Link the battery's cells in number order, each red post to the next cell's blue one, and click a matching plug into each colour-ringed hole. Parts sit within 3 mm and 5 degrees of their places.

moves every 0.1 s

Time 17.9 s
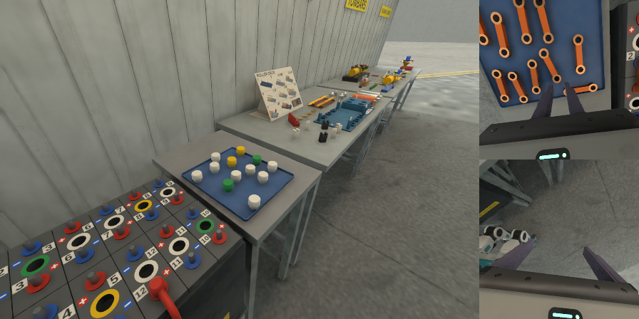C534 R623567300500600500599500512128e634517228 L338599235500600501572499569029e375544172

L458501463499501500500e503501496
L457501463499502500500
L457502464
L458503465
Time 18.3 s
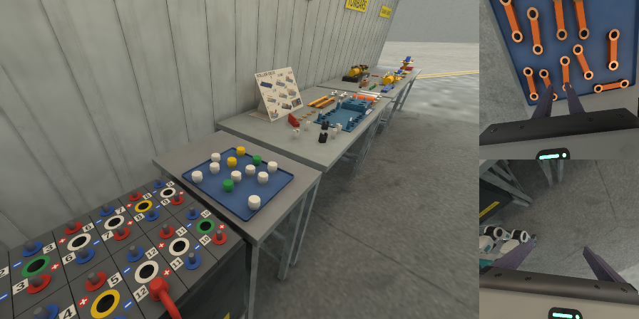C534 R623567300500600500599500513128e634517228 L319600219501600500573499568029e376544171

L461507468500501502500e495499507
L466510471e493501509
L474510478499501501500e495502509
L482508485499501501500
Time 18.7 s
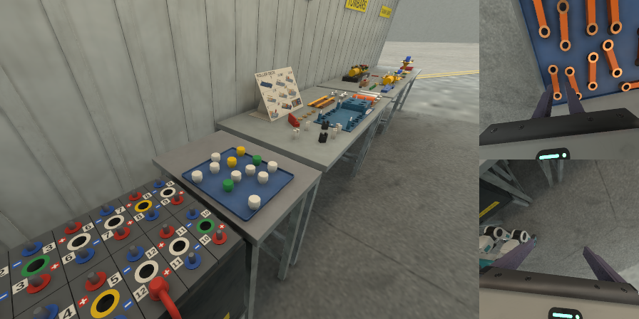C534 R623567300500600500599500513128e634517228 L306604208501600500574499567029e374544175

L490506493
L497505499
L500503501
hold
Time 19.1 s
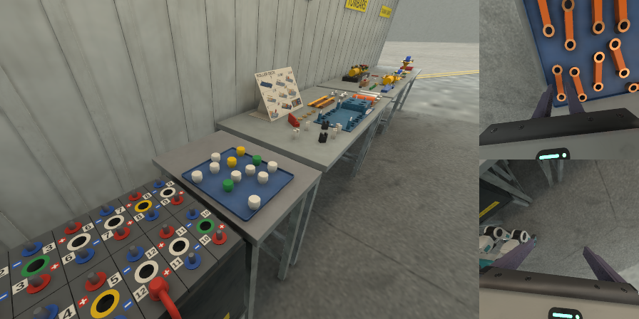C534 R623567300500600500599500513128e634517228 L305606207500600500574500567029e373544176

hold
L500516501
L501529501500501500470
L501524501
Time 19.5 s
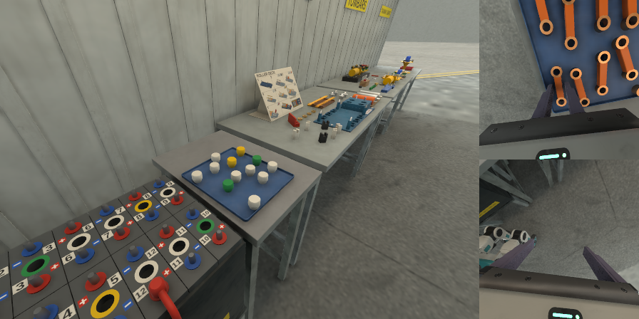C534 R623567300500600500599500513128e634517228 L305613207500600500575500566029e373545175

L500510501
hold
L500500500
hold
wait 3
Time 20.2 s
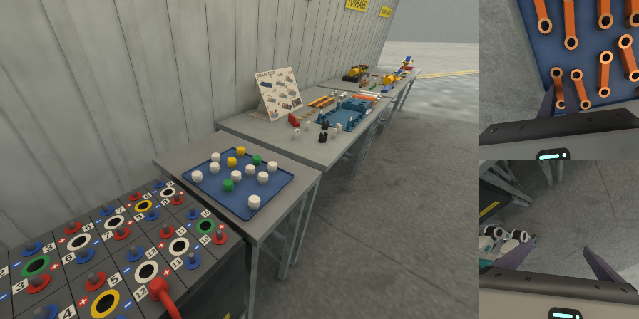C534 R623567300500600500599500512128e634517228 L305615207500600500575500566017e373546175

L500491500
L500480501500501500500
L504470507500506500500e499496501
L510466517500511500500e499496501
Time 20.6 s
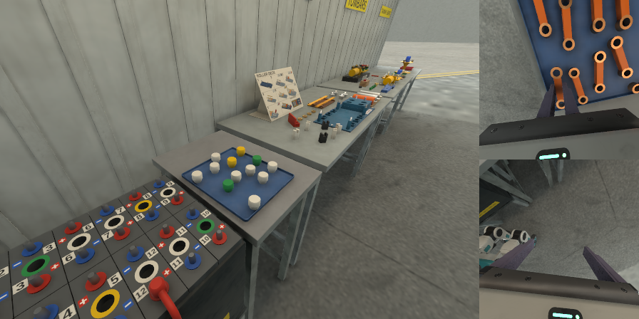C534 R623567300500600500599500512128e634517228 L306607208500600500577500564017e373544175

L517473530500515500500e498495502
L523484539500517500500e497497504
L526494544500518499500e497501506
L526498546500518499500e495502510
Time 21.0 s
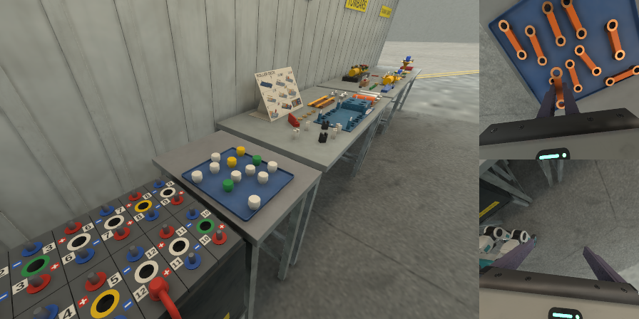C534 R623567300500600500599500512128e634517228 L315599224499600500590501543017e372543177

L527500546500518499500
L527500546500518500500
L527500545501518500500
L526499546501517499500
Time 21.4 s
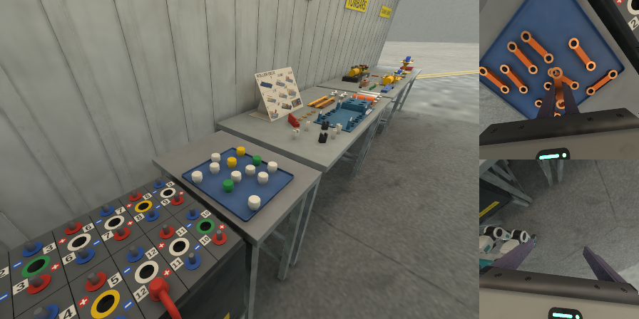C534 R623568300500600500599500513128e634517228 L326599243499600500599501517017e369543183

L526499546500517499500
L526500546500518500500
L527500546501518500500
L527499545501518500500
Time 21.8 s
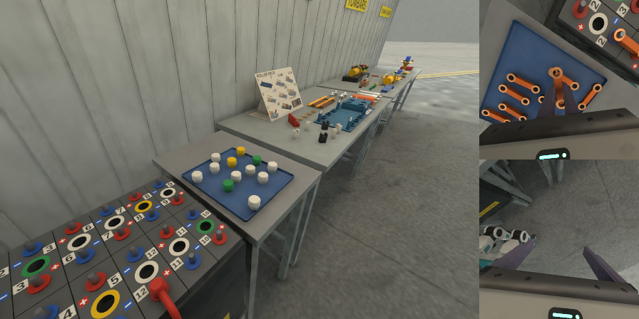C534 R623568300500600500599500513128e634517228 L338599263500600500600500490017e365542194

L526499545500518500500
L526500545500517500500
L526500546500517499500
L526499546501518499500
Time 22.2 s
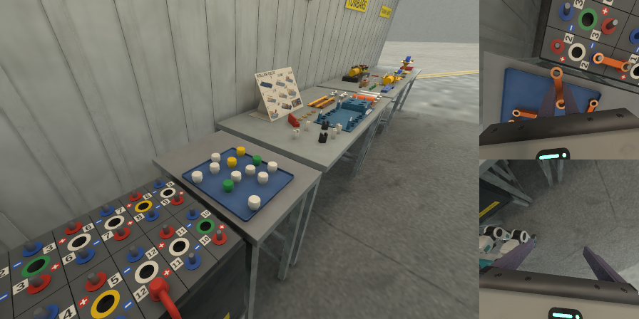C534 R623568300500600500599500513128e634517228 L350600283500600499593500464017e363541210

L526499545501518500500
L526500544500517501500
Re500501500 L525500542500516500500e505496540
L522500538501515500500
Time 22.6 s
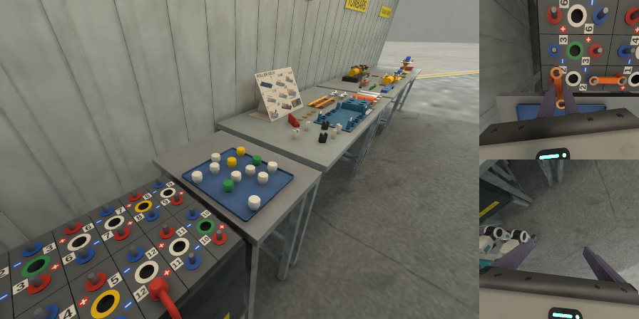C534 R623567300500600500599500513128e634517228 L361600302500600499581499441017e364540228

L516499530501511500500
L511501520501508500500
L506503510
L502504503
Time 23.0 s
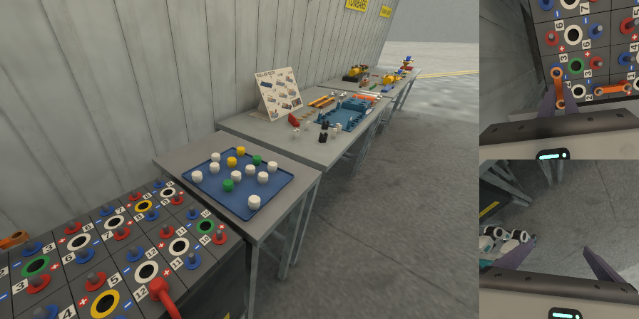C534 R623567300500600500599500512128e634517228 L366600312500600500573500431017e366540237

L500503500500500500500
hold
hold
hold
L500504500
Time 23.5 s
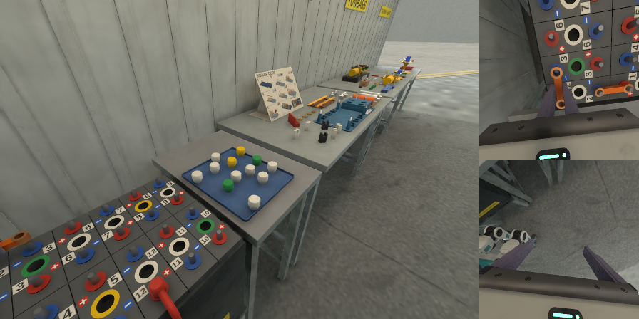C534 R623567300500600500599500512128e634517228 L366601312500600500573500431017e366540237

L500508500
L500514500
L500517499
L500516499
